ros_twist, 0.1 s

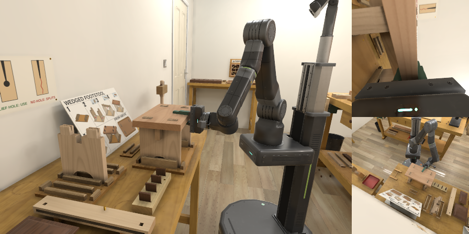R 576 165 195, 88 -48 0, 0 0 100, 26. Base. Camera 643 1052 441, -7 -96 -27, -100 7 1

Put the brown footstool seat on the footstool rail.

twist: {linear: {x: 0.000, y: 0.000, z: 0.000}, angular: {x: 0.00, y: 0.00, z: 0.00}}
gripper: {position: 0.043}
cmd_vel: {linear: {x: 0.000, y: 0.000}, angular: {z: 0.00}}
